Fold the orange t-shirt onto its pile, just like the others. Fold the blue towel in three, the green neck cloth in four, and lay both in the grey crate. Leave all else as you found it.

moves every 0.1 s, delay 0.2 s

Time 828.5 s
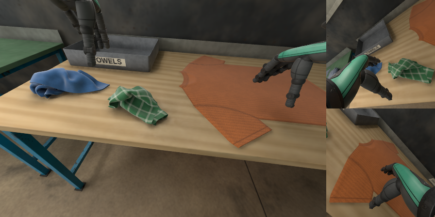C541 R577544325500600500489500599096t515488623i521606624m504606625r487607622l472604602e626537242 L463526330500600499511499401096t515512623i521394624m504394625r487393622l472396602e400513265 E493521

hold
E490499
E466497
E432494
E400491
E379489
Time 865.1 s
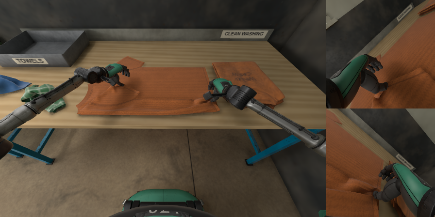C552 R560612362500594534501466594047t515516625i521578625m504577625r487578621l472579609e612571254 L448613389517593534460538416046t515484625i521423625m504423625r487422621l472420609e398566275 E500545

R500494510 L505494512
R500492510 L506493512
R500491510 L505492512
R500491509 L505492511
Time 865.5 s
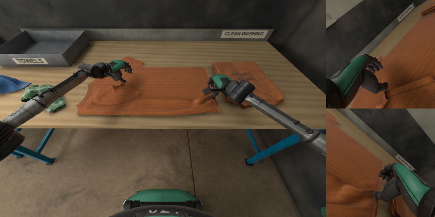C552 R561609368500594534501466594047t515516625i521578625m504578625r487578621l472579609e609572258 L451610395516593534460538416046t515484625i521423625m504423625r487422621l472420609e403565281 E500545

R500494505 L503494507
L501498502
hold
hold
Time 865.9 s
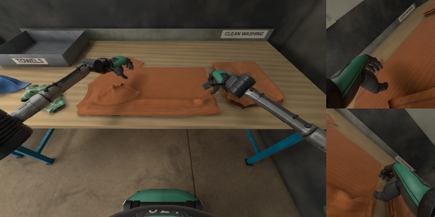C552 R561607370500594534501466594047t515516625i521578625m504578625r487578621l472579609e609572260 L452608399516593534460538416046t515484625i521423625m504423625r487422621l472420609e406564284 E500545

B501500500
R500500500 B505500500
B511500500
B517500500
B522500500
B526500500
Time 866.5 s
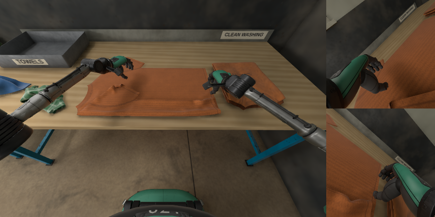C552 R561607370500594534501466594047t515516625i521578625m504577625r487578621l472579609e609572261 L452608399516592534460538417046t515484625i521423625m504423625r487422621l472420609e406565285 E500545

B530500500
B534500500
B536500500
B537500500
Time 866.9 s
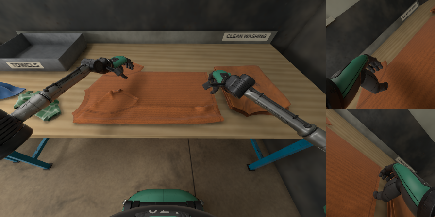C552 R560607370500594534501466594047t515516625i521578625m504577625r487578621l472579609e609572260 L452608399516593534460538417046t515484625i521423625m504423625r487422621l472420609e406564284 E500545

B538499500
B538499500
B536500500
B534500499
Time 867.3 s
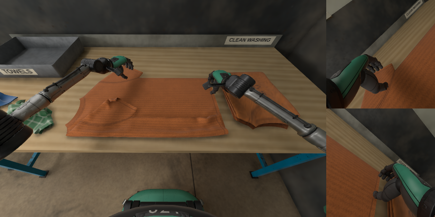C552 R561607370500594534501466594047t515516625i521578625m504577625r487578621l472579609e609572262 L452608399516593534460538416046t515484625i521423625m504423625r487422621l472420609e406564286 E500545

B531500500
B527500500
B522500500
B517500500
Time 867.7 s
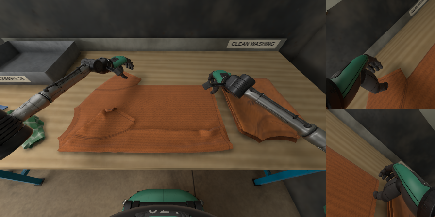C552 R560607370500594534501466594047t515516625i521578625m504578625r487578621l472579609e609572260 L452608398516593534460538416046t515484625i521423625m504423625r487422621l472420609e406564283 E500545

B511500500
B506500500
hold
hold
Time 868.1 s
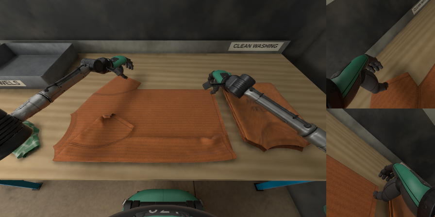C552 R560607370500594534501466594047t515516625i521578625m504577625r487578621l472579609e609572260 L452609398516593534460538416046t515484625i521423625m504423625r487422621l472420609e406564283 E500545

hold
hold
R500501501498500500500t500502500m500499500r500499500l500499500 L497501501498497500500t500497500i500501500m500501500r500501500
R500502501496500500500t500507500i500494501m500493500r500493500l500495500 L494502502496493501500t500494500i500507500m500507500r500507500l500506500
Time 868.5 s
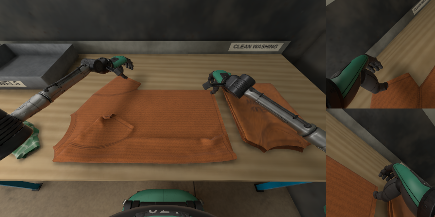C552 R560607370500594534501466594047t515516625i521578625m504578625r487578621l472579609e609572260 L452608399516593534460538416046t515484625i521423625m504423625r487422621l472420609e406564284 E500545

R500503501495500500500t500511500i500489501m500490500r500490500l500495500 L492502504495490501500t500494500i500505500m500510500r500510500l500510500
R500504502495500500500t501510498i500495499m500498499r500495500l500495500 L491503504494489501500t500495500i500505500m500505500r500505500l500504500
R500504502494500500500t500501500i500498500m500499500l500498500 L490504504493488501500t500495500i500505500m500504500r500504500l500504500
R500504502493500500500t500503499i500497499m500499500r500498500l500495500 L489505505492487501500t500498500i500502500m500501500
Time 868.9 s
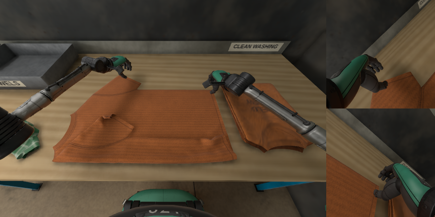C552 R561608370500596529501471596034t515522625i521572626m504571625r487571622l472575609e608571262 L450609399513594531468533411035t515479625i521428625m504429626r487429622l472426609e407564285 E500545

R500504503493500500500t501516496i500489498m500494499 L489504505492486501500t500491498i500504499m500504499
R500505502493500499500t500501500i500498500m500498500r500498500l500498500 L488504505492486501500t500498500i500501500m500501500
R500504502493500499500t500501500i500500501m500499500l500499500 L488505505491486501500t500494498i500504499m500502499
R500504502493500500500t499492502i500504501m500500501 L489504505492486502500t499502500i500500501m500499500
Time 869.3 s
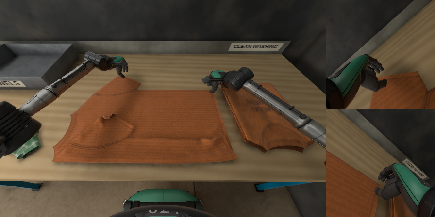C552 R561610371500598520501480598021t515531623i521565624m504568625r487568621l472570609e606571265 L445611401506597522485522404026t515474624i521432625m504433625r487433621l472430609e411563287 E500545

R500504502494500500500 L490504505493488502500
R500504502494500500500i500501500 L490504504493489501500t500503501
R500503501495500500500 L491503504494490501500
R499503501496500500500 L493502503495492501500
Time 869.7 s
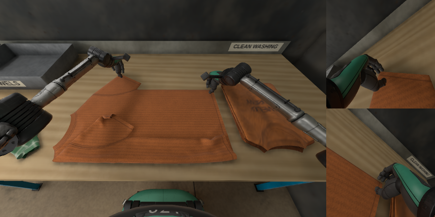C552 R560613372500600508501492600024t515528624i521567625m504567625r487568621l472569609e603570270 L439614403501600509507509401024t515472624i521433626m504433625r487433621l472430609e419560293 E500545

L497501501497495501500
R500499500499500500500 L499500500
L500500500
hold
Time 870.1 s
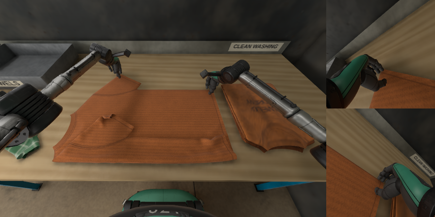C552 R560614372500600503501497600025t514527624i521567625m504567625r487568621l472569609e602570271 L437615404500600503517503401025t515473624i521433626m504433625r487433621l472430609e423558295 E500545

hold
R500501500 L500500500
R501504500 L500504500
R502508500 L500507500
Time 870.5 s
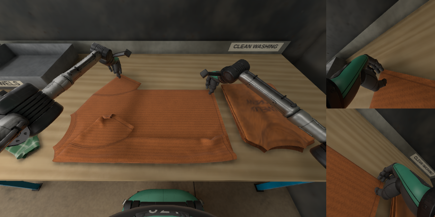C552 R560614372500600503501497600025t514527624i521567625m504567625r487568621l472569609e602570271 L437615404499600503517503401025t515473624i521433626m504433625r487433621l472430609e424558296 E500545

R502510501 L500509500
R502509501 L500509500
R501506501 L500507500
R501506500 L500505500i500500499
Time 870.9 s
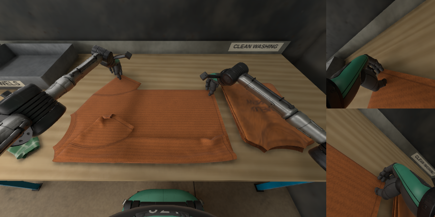C552 R561617372500600503501497600026t515526624i521567625m504567625r487568621l472569609e601571271 L437618404499600503517503401025t515473624i521433626m504433625r487433621l472430609e425558296 E500545

Rt500501500
R500505500
hold
L500505501t499502500
R501504501 Lt500501500i500499500r500502500l500502500
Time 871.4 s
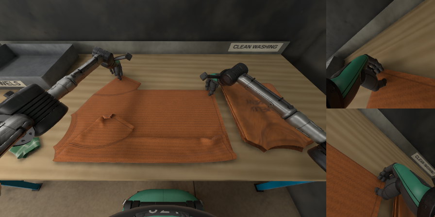C552 R561617373500600503501497600025t514527624i521567625m504567625r487568621l472569609e601571272 L437618405499600503517503401024t515472624i521433625m504433625r487433621l472430609e426559297 E500545

Rt501500501 L500504501t500496500i500501500m500501500r500505500l500505500
Lt501491498i500504499m500502499
Lt501487497i500506499m500503499
Lt501491498l500502500
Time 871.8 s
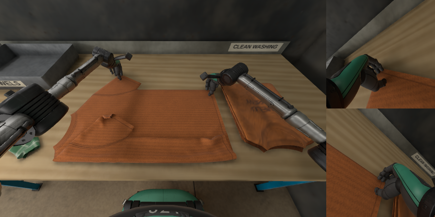C552 R561617373500600503501497600025t515527625i521567625m504567625r487568621l472569609e601571272 L437618405499600503517503401023t515471624i521434625m504433625r487436622l472434609e426558297 E500545

Lt500498500i500501500m500501500r500501500
Rt501503500i500499500m500498500r500499500l501499500 Lr500502500l500502500
R501505499t500507499i500495500m500495500r500495500l501495500 L500503499t501491498i500505499m500504500l500502500
R501504497m500495500 L500504498t503479491i499512496m500507498
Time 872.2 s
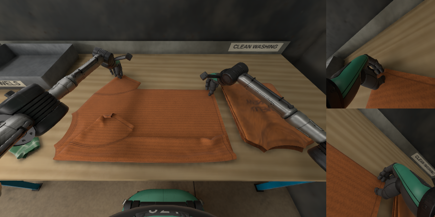C552 R561617373500600503501497600025t515526625i521567625m504567625r487568621l472569609e601571272 L437619405499600503517503401010t516463622i521439624m504436624r487438621l472436609e427559297 E500545

R500504497t500507500i500495500m500494500r500495500l500495500 L500504497t504473487i499515495m500509497r500502500l500502500
R500504497i500495500m500494500r500495500l500495500 L500503496i499512496m500508498r500503500l500503500
R500504497t500504500i500495500m500494500r500495500l500495500 L500504496t503484491i500514495r500503500
R501504496t500506500i500495500m500494500r500495500l500495500 L500505496t503484491i500516494m500504499r500503500l500503500
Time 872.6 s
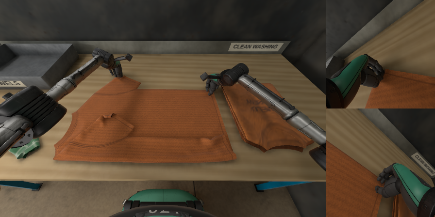C552 R561617372500600503501497600013t515533625i521561625m504560626r487562622l473563609e601571271 L437619404499600504517504401000t516450618i520443623m504444622r487441621l472439609e425559296 E500545

R501504496t500505500i500495500m500494500r500495500l500495500 L500505496t499516507i500495502m500495503r500501500
R501504497t500505500i500494500m500494500r500495500l500495500 L501505496t499511507i499500502m500499503r500505500l501506500
R501505498t500506500i500494500m500494499r500495500l500495500 L500505497t499508505m500501502r500505500l501506500
Rt500507500i500493499m500493499r500495500l500495500 Lt500500502i500503501m500503501r500505500l500506500
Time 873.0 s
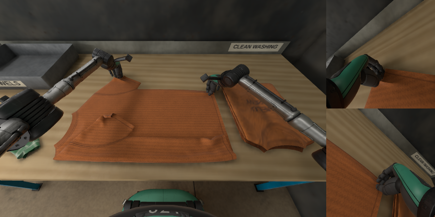C552 R561617370500600503501497600001t515539625i521556626m504554626r487555622l472556609e602571270 L437619403499600504517504402000t515454621i521442624m504444624r487444622l472442610e423560295 E500545

R500505499t500506498i500495498m500497498r500494500l500495500 Lt500498501i500505500m500504500r500505500l500505500
Rt502520492i499486495m500491496 L499506498t500497501i500507500m500505500r500505500
Rt504536483i497478490m501486493 Lt500497500i500507499m500505500
Rt505543478i496474488m502484492 L499506499t500497500i500508498m500505500
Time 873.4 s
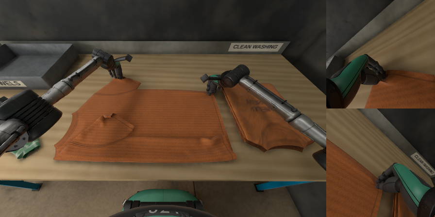C552 R561617370500600504501496600000t515540626i522553626m504552627r487548622l472550609e603571270 L438619402500600504517504402000t515456624i521445626m504447625r487450622l472450610e422561294 E500545

R501504500 Lt501488495i499511496m500503498
L500506499t503472488i498519492m501508496
Rt507532482i497481490 Lt505460478i497525488m501511494
Lt506462479
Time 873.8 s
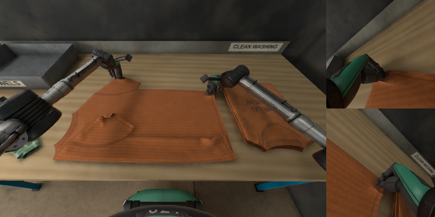C552 R561617370500600504501496600000t513551623i522547624m503548625r487547622l472549609e603571270 L437618402499600504517504401000t514454624i521448626m504451625r487453622l472451610e422561294 E500545

Rm503489494
R501501500t507532481i497480489 L500504499
R501498500499500500500m503489494 L500500499
R500494500 L500497499498500500500
R500490501499500500500 L500493500498500500500i496524488
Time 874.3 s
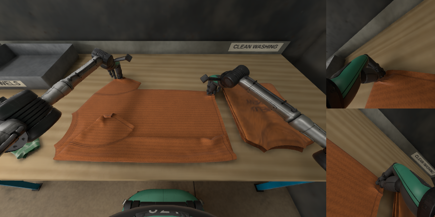C552 R561617370500600503501497600000t512552623i521547625m502548625r487547622l472549609e603571269 L437619402499600504517504402000t514451624i522448626m505451625r487453622l472451610e422561294 E500545

R500490500m502488493 L501492500498500500500
L501495500
hold
hold
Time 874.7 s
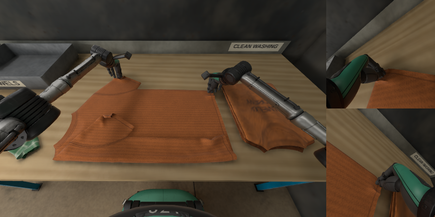C552 R561614369500600502501498600000t513552623i522547625m503548626r487547622l472549609e603570270 L437616401499600501517501401000t514450624i522448626m505451625r487453622l472451610e422559294 E500545

R500500500t507530482i497481490 L500500500t506466480i496522489
Rt505518490i498490495m502496496r499506501l499506501 Lt504478488i497515493m500503496r499494501l498494501
Rt503490501i500510502m500511500r499516501l498514501 Lt500506499i500495500m499486501r499484501l497482501
Rt503472502i501527502m501523500r500525500l500525500 Lt499528500i501478500m498478501r500475500l499476500
Rt503469503i502527501r500519500l501522499 Lt499532501i501479500m498474503r501476500l502478499
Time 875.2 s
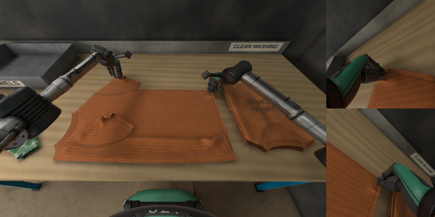C552 R561614369500600502501498600000t513553622i521548625m502549626r487548622l472551610e603570270 L438616401499600501517501401000t515450623i522447626m505451625r487452622l472450610e422559294 E500545

Ri500519501m501516501r501509499 Lt500526501i500483500m499484501r501487499l503491499
Rt500485501i498507499m501508500r501507499l501506499 Lr501495499l502494499
Li500499499m500498499
Lt500501500m500500499r500499500
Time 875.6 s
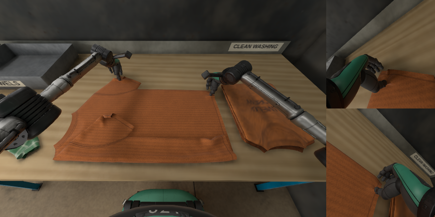C552 R561614369500600502501498600032t516525624i523573626m503571626r487572622l472576609e603570270 L438616401499600501517501401040t514479624i522424627m503425627r487424622l472424610e422559294 E500545

Ri500501500r500501500 Li499500499
Lt501499500i499500499m501501499
hold
hold
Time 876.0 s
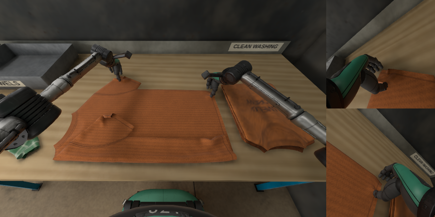C552 R561614369500600502501498600043t515517625i521576626m504576626r488577621l472579609e603570270 L438616401499600501517501401045t514483624i521423626m503424626r488423622l473421609e422559295 E500545

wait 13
R500501499 L500501499
R499505497 L500504497
R499508496 L499507496
R499509496 L499508495
R499508497 L500507496
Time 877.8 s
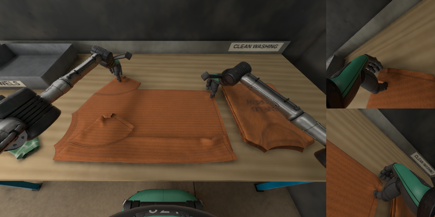C552 R561616368500600502501498600043t515517625i521576626m504576626r488577621l472579609e603571269 L437618401499600501517501401044t515483624i521424625m504424625r488423622l473421609e421560294 E500545

R499506498 L500505498
hold
Rt501499500 Lt500502501
Rt501498500 Lt500503501
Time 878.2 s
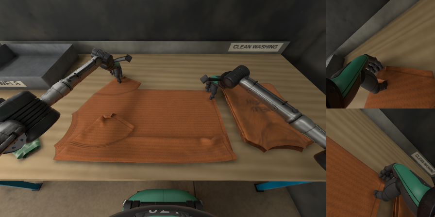C552 R561617368500600502501498600042t514519625i521576626m504576626r488577621l472579609e603571269 L437619400499600501517501401042t515481624i521423625m504424625r488423622l473421609e421561294 E500545

hold
Lt500504501
R500504500
Rt501497500
Rt502497500 Lt500505501
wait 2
Rt501503501i500495500m500494500r500495500l500494500 Lt500497500i500504500m500504500r500505500l500504500
Rt500504501 Lt500495500
Ri500494500m500494500r500495500l500495500 L499505499i500504501m500504501r500505500l500504500
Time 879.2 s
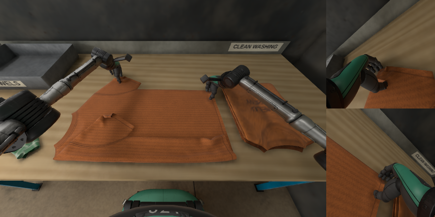C552 R561617368500600502501498600042t515518624i521576626m504576626r488577621l472578609e603571269 L437619400499600501517501401042t515481625i521424625m504424625r488424622l473421609e421561294 E500545

Rt501505500i500494500m500494500r500495500l500495500 Lt501495500i500504501m500504501r500505500l500504500
Rt501506500i500494500m500494500r500495500l500495500 Lt500495500i500505500m500505500r500505500l500504500
Ri500494500m500494500r500495500l500495500 Lt500494500i500507500m500506500r500505500l500505500
Rt501506500i500494500m500494500r500495500l500495500 Lt500494500i500506500m500506500r500505500l500505500
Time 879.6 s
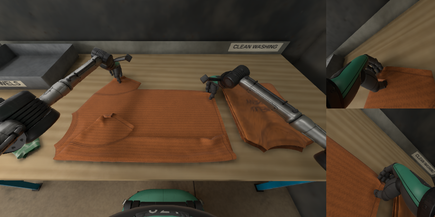C552 R561617368500600502501498600031t514521625i521568626m504567626r488569621l472570609e603571269 L437619400499600501517501401033t515478625i521429626m504430626r488431622l473427609e421561294 E500545

Rt501507500i500494500m500494500r500495500l500495500 Lt500493500i500506500m500505500r500505500l500505500
R500505501t500508500i500494500m500494500r500495500l501495500 L499504501t501493500i500507500m500506500r500505500l500505500
Rt500508499i500494499m500494499r500495500l501495500 Lt501493499i500507499m500506499r500505500l500505500
Rt500509499i500493499m500494499r500495500l500495500 L500505501t501492499i500507499m500506499r500505500l500505500
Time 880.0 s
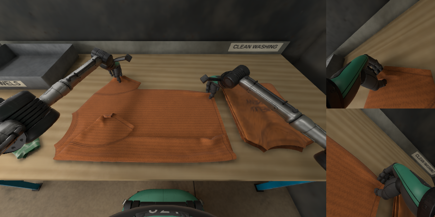C552 R561617368500600502501498600018t515526625i521559626m504558626r488562621l472563609e603571269 L437618400499600501517501401019t514472625i521438626m504438626r488438622l473434609e421561294 E500545

Rt501508499i500494500m500494500r500495500l500495500 L500505501t500492499i500506500m500505500r500505500l500505500
R500504501t501507499m500495500r500495500l500495500 Lm500504500r500505500l500505500
Rt501501500i500494500m500495500r500495500l500495500 Lt501494500i500505500m500505500r500505500l500505500
Rt501503500r500495500l500495500 Lt501494500i500506499m500505500r500505500l500505500
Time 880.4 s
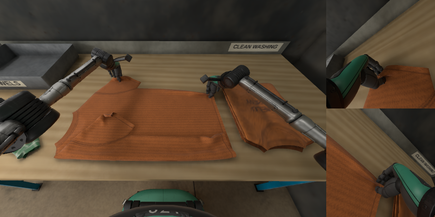C552 R560617368500600502501498600006t514531625i521554626m504552626r488556622l472557609e603571269 L437619400499600501517501401007t514467625i521445626m504445625r487444622l472440609e421561294 E500545

Rt502516496i499491497m500496498r500493500l500494500 Li500506499m500505500r500506500l500505500
R500505500t504531488i498485493m501492495 Lt501498499i500506499m500505500r500505500l500506500
Rt506541480i498480490m501489494 Lt501489497i499505498m500503499l500506500
Rm501488494 Lt503474490i498512495m500506496
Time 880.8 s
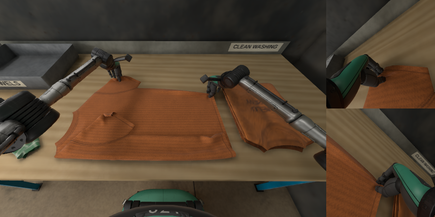C552 R560617368500600502501498600001t514533625i521549625m504550626r488549622l472551609e603571269 L437618400499600501517501401001t514465626i522449626m504449626r487450622l472446609e420561294 E500545

Rt505541480 Lt505461482i497519491m501509494
Ri497479489m501487493 Lt506458479i498522490m501511494
hold
Li497522489
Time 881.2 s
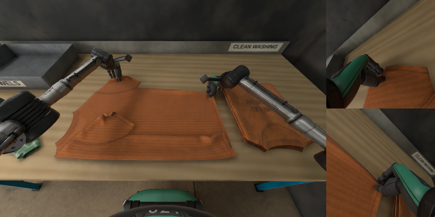C552 R560617368500600502501498600000t514535625i521549625m504550626r488547622l472549609e603571269 L437619400499600501517501401000t514463625i522449626m504449625r487453622l472451609e421561294 E500545

Rm502486493 Lt506459478i497523488m503511494
Rt506540480i498478489
Li497524488
hold
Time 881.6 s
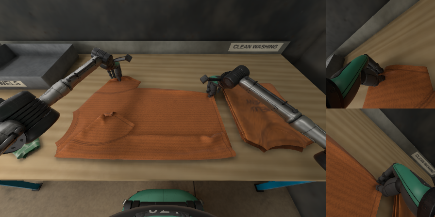C552 R560617368500600502501498600000t514535625i521550625m503550626r488547622l472549609e603571269 L437619400499600501517501401000t515461625i522448626m506449626r487453622l472452609e421561294 E500545

R501505500
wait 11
R501501500 L500497499500500500500
R501497499500500500500 L500489498501501500500
R501493499501500500500 L500481496502501500500
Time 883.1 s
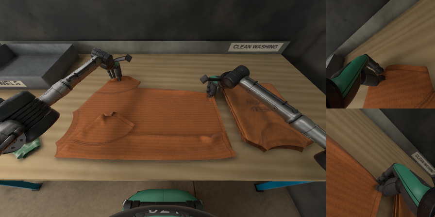C552 R560617368500600503501497600000t514535625i521550626m502550626r488547622l472549609e603572269 L437619400499600501517501401000t515461625i522448626m507449626r487453622l472452609e421561294 E500545

R501489498 L500477492502501500500
R501487496501500500500 L500475490503502500500
R500488496501500500500 L500474488503502500500
R500489495502500500500 L500472486502502500500
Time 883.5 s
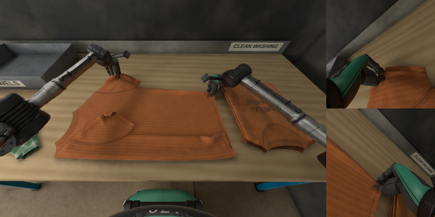C552 R561614367500600503501497600000t514535625i521550626m502550627r488547622l472549609e604571268 L437612397499600503516503401000t515461625i522448626m507449626r487453622l472452609e415561290 E500545

R501489494502500500500 L500471483501503500500
R501489492503500500500 L500469477501503500500
R500489490503500500500i497477488 L500467472501503500500e474491484
R500490488503500500500 L499468467501503500500
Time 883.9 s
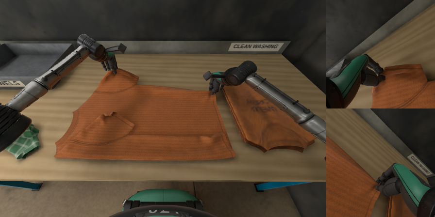C552 R561609365500600506501494600000t514535625i521550626m502550627r488547622l472549609e607569265 L437598390499600508512508401000t515461625i522448626m507449626r487453622l472452609e403559284 E500545

R500492487503500500500 L499472464501504500500
R501494487503500500500 L500478462500504500500
R500495486503500500500 L500482461500504500500
R500496485503500500500 L500486459499504500500
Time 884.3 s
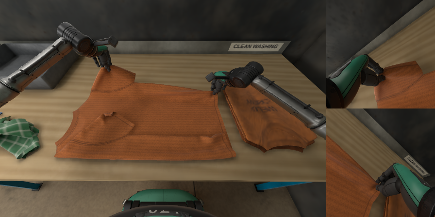C552 R561605360500599511501489599000t514535625i522550625m502550627r488547622l472549609e610568262 L437586378499599510508510401000t515461625i522448626m507449626r487453622l472452609e394557278 E500545

R500497485502500500500 L500489456499504500500
R500498485502500500500 L500493456499504500500
R500499485502500500500 L500498457498505499500e479483469
R501502486502500500500 L500505457497505499500e482481469
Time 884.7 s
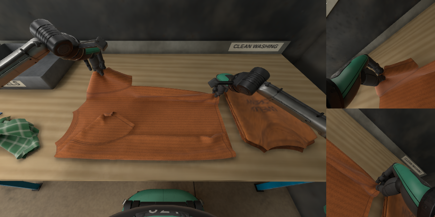C552 R561603354501599515501485599000t514535625i522550625m502550627r488547622l472549609e614566256 L437580360499599511502511401000t515461625i522448626m507449626r487453622l472452609e384553266 E500545

R500504487 L501511458496505500500e484481469
R500505487501500500500 L501516461496505500500
R500506488501500500500 L500519464497505500500
R500506490 L500520468497505500500
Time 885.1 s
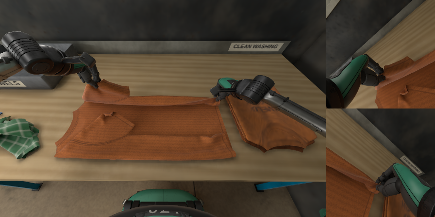C552 R561604348501598518501482598000t514535625i522550626m502550627r488547622l472549609e617564251 L437582342500600508495508400000t515461625i522448626m507449626r487453622l472452609e376545253 E500545

R500506491501500500500 L500520472497504500500
R500507492 L500521477497503500500
R500507493 L500523480497503500500
R500507494 L500524482497503500500
